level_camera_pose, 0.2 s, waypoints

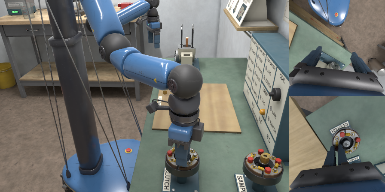R 75 468 503, 0 100 0, 39 0 92, 12. L 31 439 1408, 0 100 0, -30 0 95, 94. Base. Camera 593, -2 48 88, 100 5 0
R519617376500600500539500592012 L508610602500600500470500595094 B500500500

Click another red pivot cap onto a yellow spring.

R519617376500600500539500592023 L508610602500600500471500596094
